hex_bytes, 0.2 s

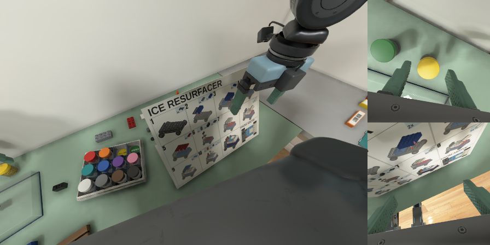R 189 233 236, 0 100 0, 95 0 33, 110. L -632 417 125, -10 99 7, 69 2 72, 58. Base. Camera 477, 0 80 60, 100 0 0

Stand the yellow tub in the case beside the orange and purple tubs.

8008008008008008000007F280787080080080078F800800800
